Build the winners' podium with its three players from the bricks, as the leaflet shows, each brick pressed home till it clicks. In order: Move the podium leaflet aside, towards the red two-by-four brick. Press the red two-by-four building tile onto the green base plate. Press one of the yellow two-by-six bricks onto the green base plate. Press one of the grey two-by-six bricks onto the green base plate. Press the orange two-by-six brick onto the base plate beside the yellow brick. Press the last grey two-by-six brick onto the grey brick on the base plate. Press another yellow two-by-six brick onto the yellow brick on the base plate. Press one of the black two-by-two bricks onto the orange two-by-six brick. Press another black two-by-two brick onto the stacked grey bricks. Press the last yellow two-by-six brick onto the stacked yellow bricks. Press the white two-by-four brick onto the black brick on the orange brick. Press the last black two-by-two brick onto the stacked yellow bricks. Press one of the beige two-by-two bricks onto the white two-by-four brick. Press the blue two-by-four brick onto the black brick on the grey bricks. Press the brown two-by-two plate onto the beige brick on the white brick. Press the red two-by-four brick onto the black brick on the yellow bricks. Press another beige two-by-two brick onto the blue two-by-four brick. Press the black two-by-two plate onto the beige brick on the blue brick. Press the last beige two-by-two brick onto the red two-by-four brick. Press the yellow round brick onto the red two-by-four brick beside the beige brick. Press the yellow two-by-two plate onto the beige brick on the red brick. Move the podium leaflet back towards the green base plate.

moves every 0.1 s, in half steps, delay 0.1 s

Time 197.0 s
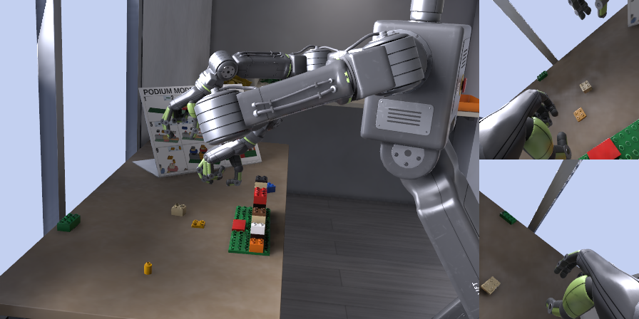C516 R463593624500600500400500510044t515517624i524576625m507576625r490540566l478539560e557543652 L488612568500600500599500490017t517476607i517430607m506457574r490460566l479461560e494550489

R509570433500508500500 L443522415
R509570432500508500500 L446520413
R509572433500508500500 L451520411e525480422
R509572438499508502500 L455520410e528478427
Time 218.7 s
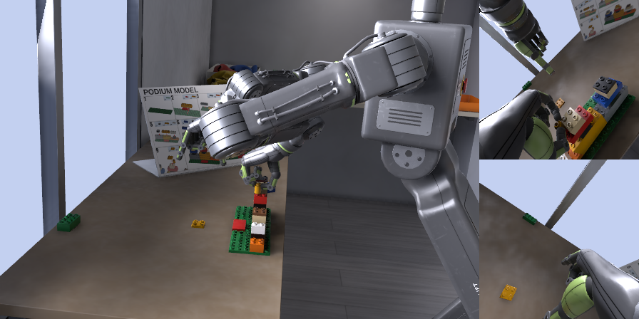C516 R478599595500600500403500523072t515488623i515606624m506543574r490541566l479539559e555552646 L514611571497600505592504461003t518467607i523443608m507455563r490457556l479458551e496557495

L504494499t501491495i497510494
Lt501494497i499507496
Lt501497498i501505497
Lm500500501l500500501
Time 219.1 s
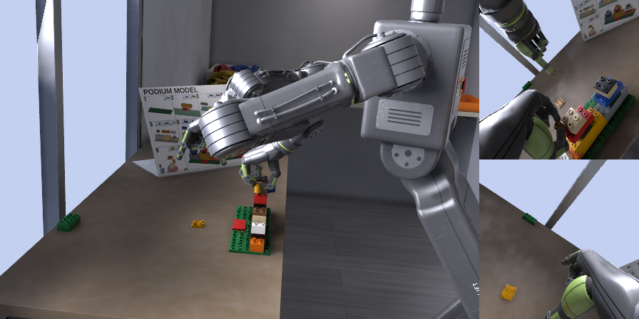C516 R478599595500600500403500523072t515488623i515606624m506543574r490541566l479539559e555551646 L515610570497600505592504461004t518468607i518442608m507455563r490457556l479458551e496557495

Lt500497498r499500501
hold
hold
L502498501502500501500
L501498503503500499500t499498498m500501501r500501501l501500501
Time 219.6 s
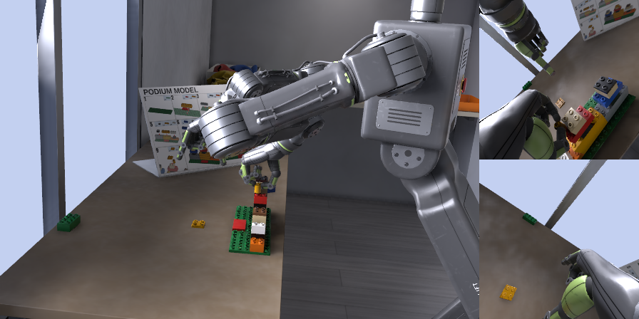C516 R478599595500600500403500523072t515488623i515606624m506543574r490541566l479539559e555551646 L515610571497600505592504461004t518468607i518442608m507455563r489457557l478458552e496557495

L502502501
L502504501
L503504499m500500501
L503506499i501506497
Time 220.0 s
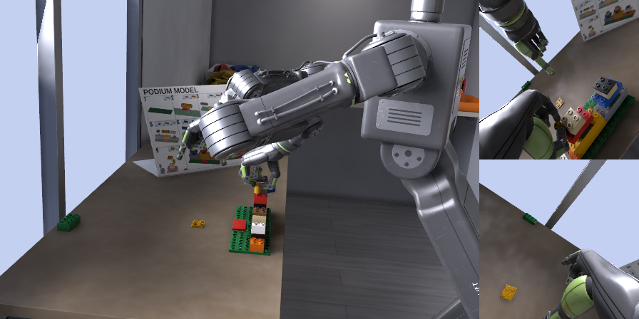C516 R478599595500600500403500523072t515488623i515606624m506543574r490541566l479539559e555551646 L515611571498600506592504461004t518468607i518442608m507456565r490458558l479458552e497557495

Lt499497498i501507496m500499500r500500499
Lt499496498m500499499r500499498l500500499
Lt500495497i502508496m500499498
Lt500494497i502509496
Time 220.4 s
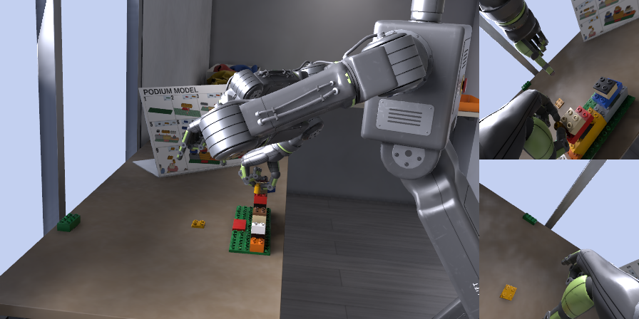C516 R478599595500600500403500523072t515488623i515606624m506543574r490541566l479539559e555551646 L515611571498600506592504461005t518468607i518442607m507455564r490457557l478458552e497558494

L504502499t500493497i502509495
L506500500
L508498501500500500500
L508500501l500500499
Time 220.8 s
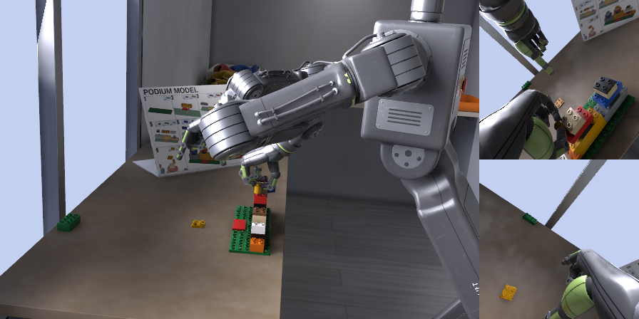C516 R478599595500600500403500523072t515488623i515606624m506543574r490541566l479539559e555551646 L515611571498600506592504461005t518468607i519442607m507455563r490457556l478458551e497558495

Lt500495497
L504502499t500495498i501508496
hold
Lt500494497i501509495
Lt500493497
hold
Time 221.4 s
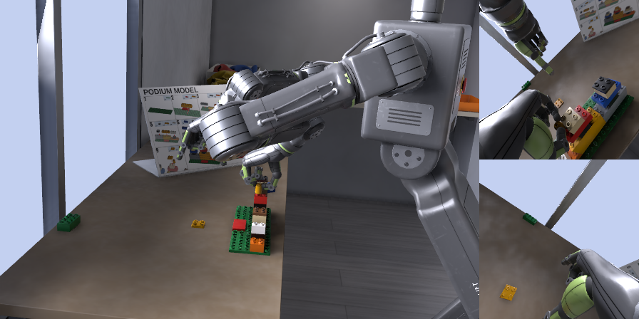C516 R478599595500600500403500523072t515488623i515606624m506543574r490541566l479539559e555551646 L515611571498600506592505461005t518468607i519442607m507455563r490457556l478459551e497558495

hold
L501500498i502510495
hold
L500500500
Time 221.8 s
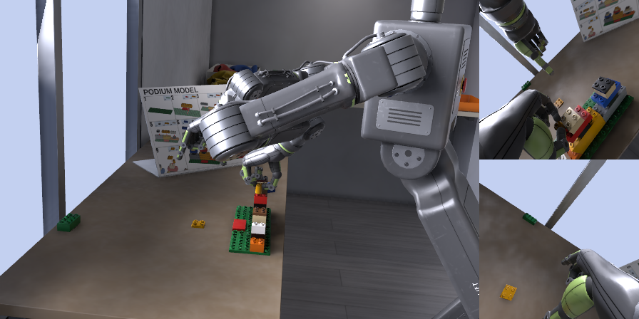C516 R478599595500600500403500523072t515488623i515606624m506543574r490541566l479539559e555551646 L515611571498600506592504461005t518468607i520442607m507455563r490457556l478459551e497558495

hold
L502502501
hold
hold
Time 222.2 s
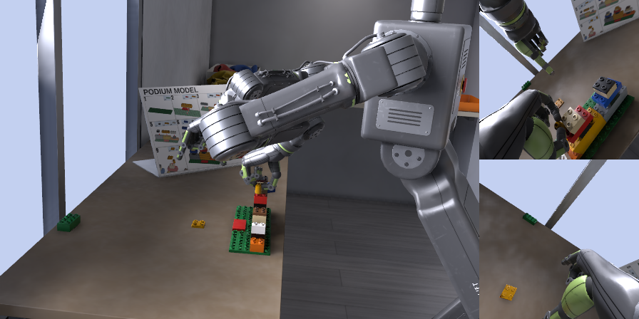C516 R478599595500600500403500523072t515488623i515606624m506543574r490541566l479539559e555551646 L515611571498600506592505461005t518468607i520442607m507455563r490457556l478459551e497558495

L500502500
L498500499
hold
L500502500
hold
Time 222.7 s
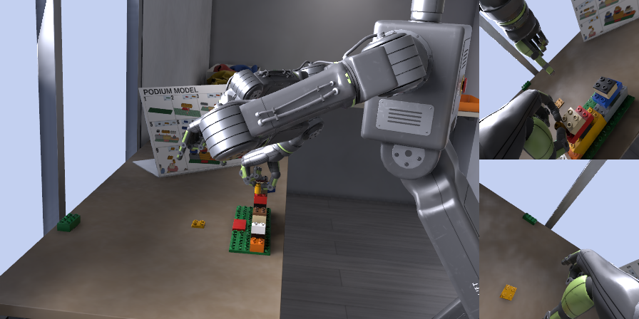C516 R478599595500600500403500523072t515488623i515606624m506543574r490541566l479539559e555551646 L515611571498600506592504461005t518468608i520443607m507455563r490457556l478459551e497558494

hold
hold
L503500499
L505498497
hold
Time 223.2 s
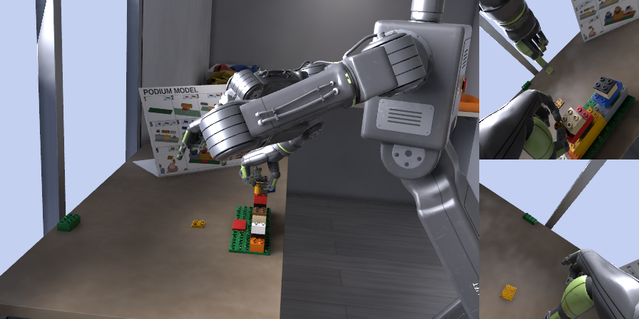C516 R478599595500600500403500523072t515488623i515606624m506543574r490541566l479539559e555551646 L515611571498600506592505461005t518468607i520442607m507455563r490457556l478459551e497558494

L504500499
L502504501
L502506501
L503510499
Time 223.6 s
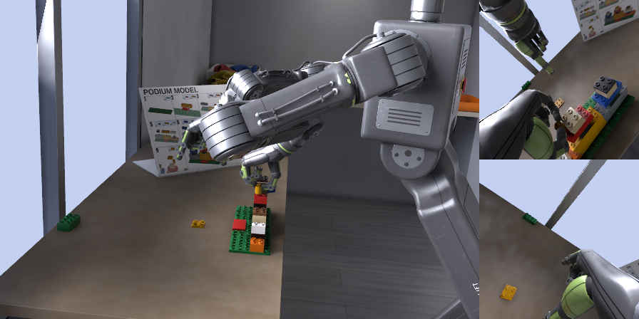C516 R478599595500600500403500523072t515488623i515606624m506543574r490541566l479539559e555551646 L515611571498600506592505461005t518468608i520443607m507455563r490457556l478459551e497558494

L503514499
L503514499
hold
hold
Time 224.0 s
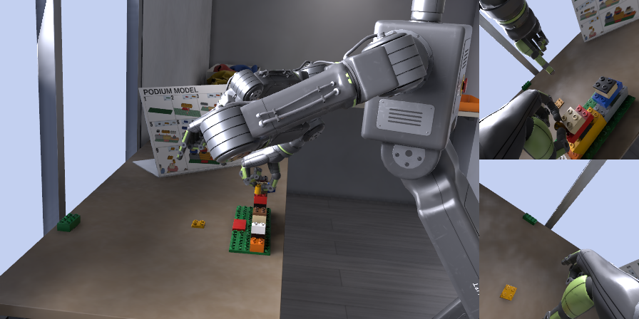C516 R479599595500600500403500523072t515488623i515606624m506543574r490541566l479539559e555551646 L515612571497600507592505462005t518469608i520443606m507455563r490457556l478459551e497558494

L504520499t501488494i501513493l501500501
L504524499t502481490i502517489
L504524499t502480488i502516493
Lt501480488
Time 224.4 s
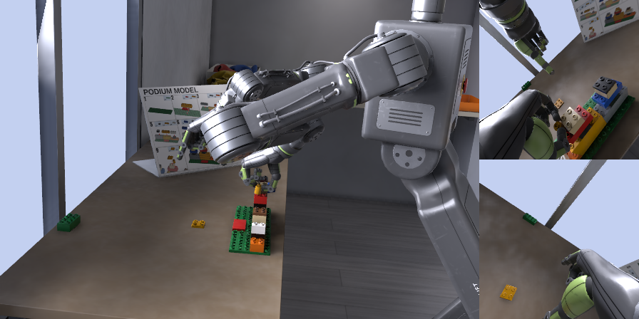C516 R479599595500600500403500523072t515488623i515606624m506543574r490541566l479539559e555551646 L515612571497600508592506462005t519469607i519443604m507455563r490457556l478459551e497559494

L503522497
hold
hold
L503512497t500481489i503515495e499498504
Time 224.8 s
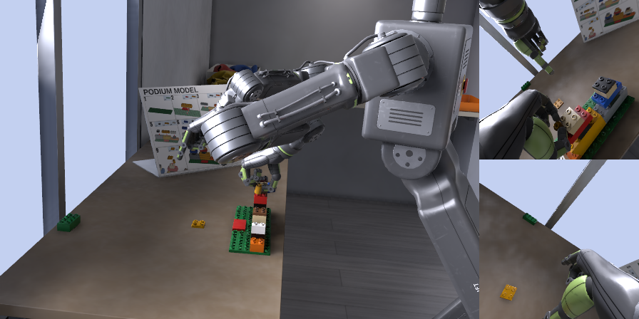C516 R479599595500600500403500523072t515488623i515606624m506543574r490541566l479539559e555552646 L515612571497600508592506461005t520469607i519443604m507455563r490457556l478459551e497559494

L503502497t500486492i502511497e496494505
L503500497t500495498i501504499
L503500497t500501500i500500499
Lt500504500i499498499
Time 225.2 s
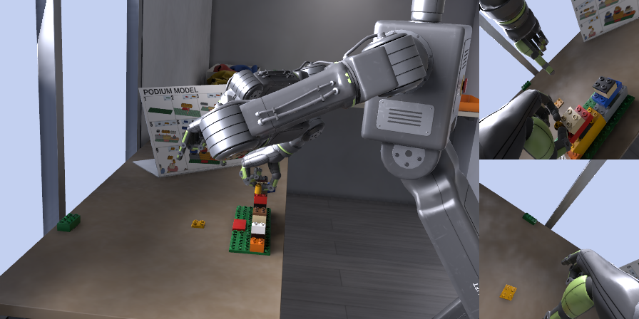C516 R478599595500600500403500523072t515488623i515606624m506543574r490541566l479539559e555552646 L515612571498600506592505461005t520468607i520442606m507455563r490457556l478459551e497558494

L503498499t499506500i499496499
L502488501
L502478501i499497500m500500501r500500501
L504474501492500498500t499500500i499497502m500501505r500500503l500501504
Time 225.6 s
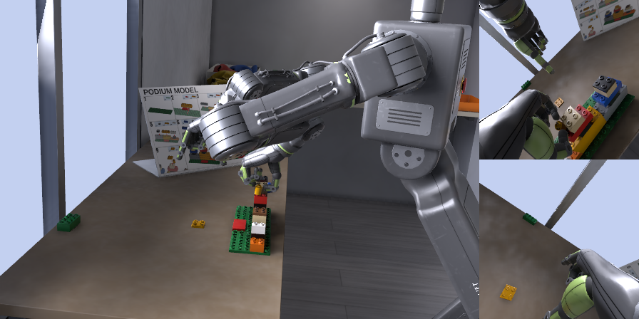C516 R478599595500600500403500523072t515488623i515606624m506543574r490541566l479539559e555552646 L515610570498600506592504461013t520474607i519438604m507455563r490457556l478459551e496557495

L505474504487500496500t498494499i499501503m500502511r500503510l501502508
L505480504
Lt499494499i500503501r500502506
L503498499t500496500i501504501
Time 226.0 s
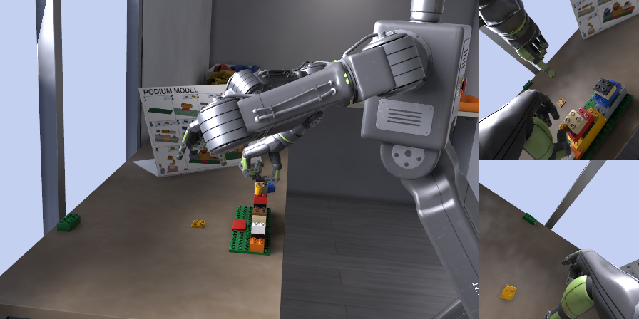C516 R478599595500600500403500523072t515488623i515606624m506543574r490541566l479539559e555551646 L516606571500600500592500461007t518469607i518438607m507457573r490460566l479461559e495555498

L503502499t500497500i501504501
L502506501i501505500
L502506501t500498500i500505500
L502504501t500497500i500505500
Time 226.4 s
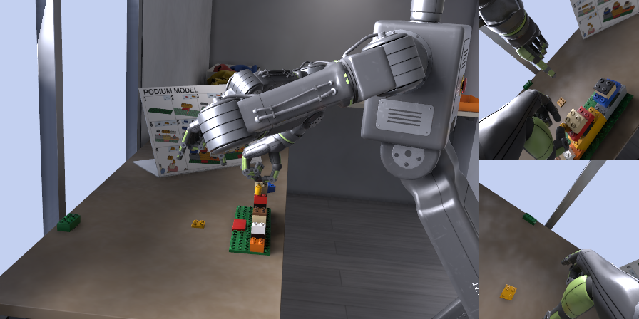C516 R478599595500600500403500523072t515488623i515606624m506543574r490541566l479539559e555552646 L516607571500600500592500461001t518466607i519443608m507457574r490460566l479461559e496556498

L502502501t500497500i500505500
L502504501t500497500
L503508499t500497500
L503510499t500496500
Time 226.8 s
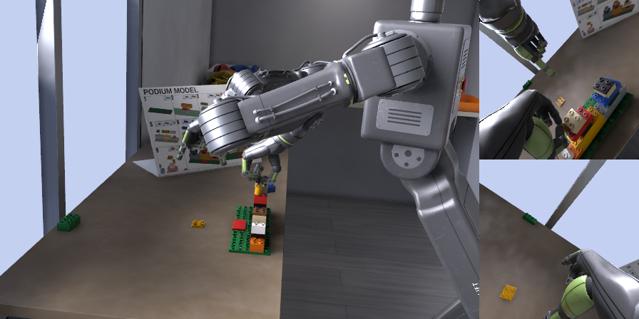C516 R478599595500600500403500523072t515488623i515606624m506543574r490541566l479539559e555552646 L516608571500600500592500461000t518463607i519448608m507457574r490460566l479461559e496557497

L504510499t500495500
L504512499
L505512497t500497498i501505498m500500499r500500499
L505510497498500499500t501494496i502509495m500500497r500500497l500500498e499498502
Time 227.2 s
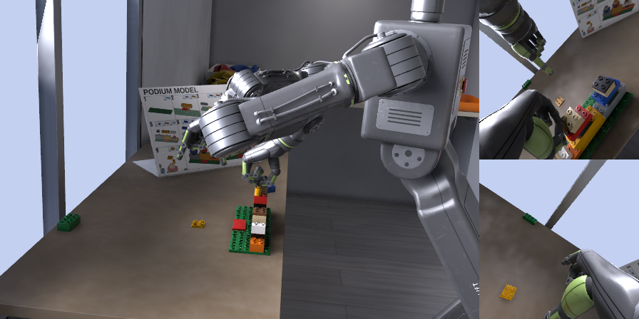C516 R478599595500600500403500523072t515488623i515606624m506543574r490541566l479539559e555551646 L516610571500600501592501461000t517459606i519448608m507457574r490460566l479461559e496557497

Lt502490493i503512492
Lm500500497r500500497l501500497
Lt502490494i502511494m500500497r500500497
L505506497l500500498
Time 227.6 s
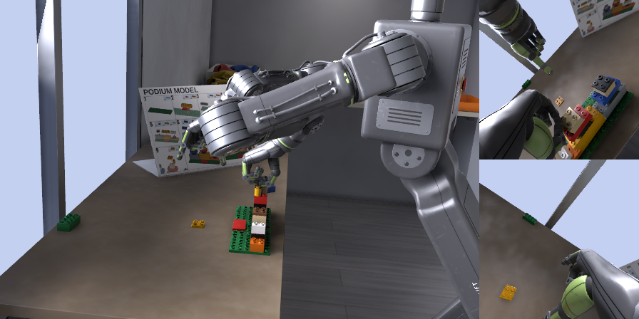C516 R478599595500600500403500523072t515488623i515606624m506543574r490541566l479539559e555551646 L516610571499600500592501461000t517459605i519449606m507457570r490460562l479461556e496557498

L505494497t501494497i501506497m500500499r500500499l500499500
L501484496t501502500i500497500m500500502r500500502l500500502
L493480483500502500500t500507501i498491501l500500503
R503500499t500510502i500494502 L484486464500506500500t500505501i499492501r500500502l500500502
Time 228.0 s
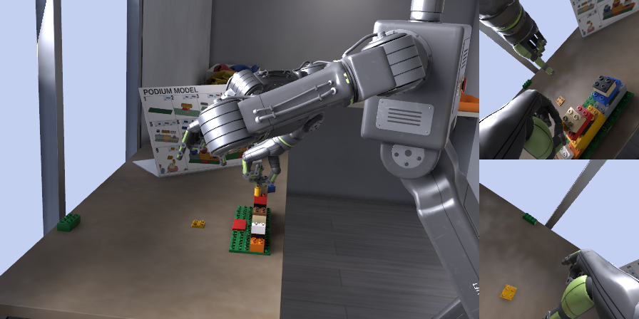C516 R478599595500600500403500523072t515488623i515606624m506543574r490541566l479539559e555551646 L515608569500600500592500461000t518461606i519446607m507457571r490460563l479460557e496555496

R504516489499498502500t500516501i500488502 L473502439500510500500t499516501i498483501m499500502r500500502l500500502
R505536478500494500500t500515499 L464516421500512500500t499517500i498482500m499500502r500500502e512464384
R504556468500490500500t500510495i500488497 L461524412502514501500m500500502e526458372
R505570459500486500500t500509489i500490492 L460526409502514501500t499507500m500500502l500501501e541456372
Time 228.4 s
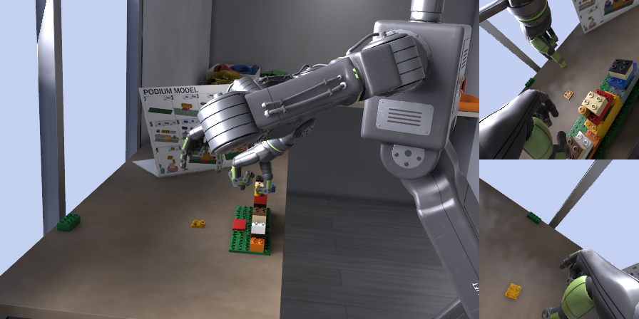C516 R479606591500600500402500519048t515505623i515592625m506543574r490541566l479539559e555555644 L508611554500600500588500453022t517479606i517426608m506457573r490460565l479460559e498548473

R508582456499486502500t501511484i500488484 L460528409500514500500e552456378
R507582458499486502500t500505491i501490485 L460528414500514500500t500501500e557456394
R507574466499488502500t500505492i500497492 L466526422500514500500
R504560474499490502500t500501499i500501500 L470520436500510500500
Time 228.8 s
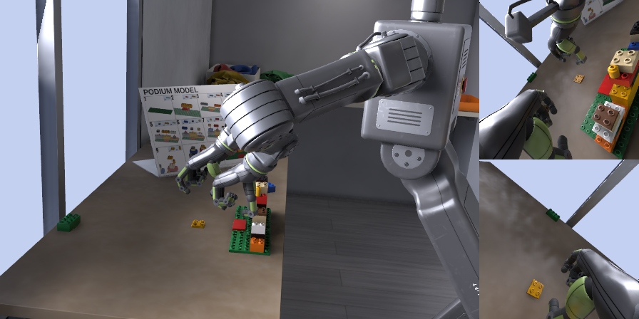C516 R479624582500600500400500509031t516514609i516578609m506543574r490541566l479539559e555563637 L499617535500600500583500444026t516481606i516424608m506457574r490460566l478461560e510539450

R504544482t500504498i500499501m500500499r500500499 L479514453500508500500
R504528493500498500500t500501499i500497498m500501500 L488506471
R503512499500498500500t500502500i500497499m500500499e495500494 L496502486
Rt500504500i500495499m500500497r500500497l500500498
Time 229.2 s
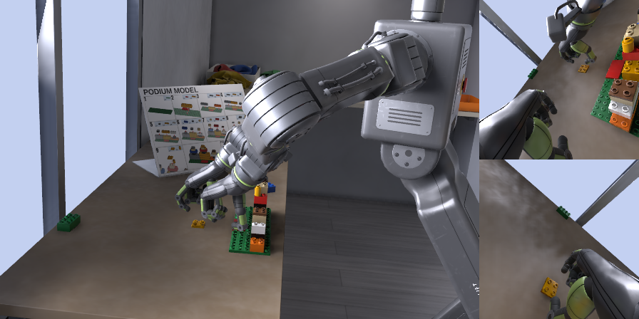C516 R480631580500600500400500506028t516517607i516577609m506544574r490541566l479539559e556566634 L496619527500600500581500441026t516481606i516424608m506457574r490460566l478461560e515536444

R502496501t501507498i501493498
Rt501506498i501494498m500500497r500500497l500500497
Rt500496499i500504499m500500503r500500502l500500502
Rr500500502l500500502
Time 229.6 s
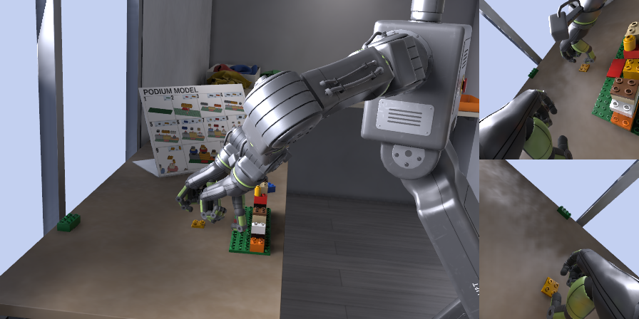C516 R480631580500600500400500506020t516522606i517572607m506543571r490540563l479539557e555566634 L496620527500600500581500441026t516481606i516424608m506457574r490460566l478461560e515537444

L501498503
Rt500498500r500500501l500500501
L501498503
hold
hold
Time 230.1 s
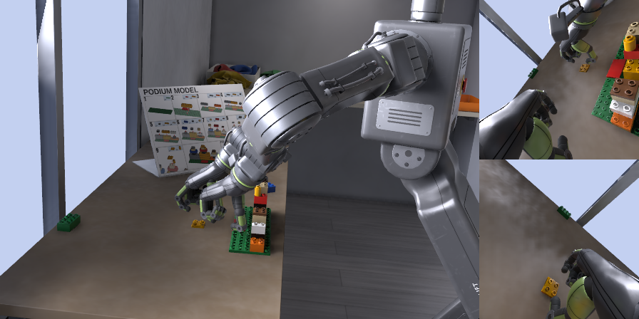C516 R480631580500600500400500506028t516517607i516577607m506544574r490540566l479539559e555566634 L496620528500600500581500441026t516481606i516424608m506457574r490460566l478461560e515537444

hold
R501514503t500502500i500498500
R499532502t500504499i500496499m500500498r500500499l500500499
R501538503500502500500t500502500i500499500m501500500r499500500l501500500
R501532503t500499500m500500501r500500501
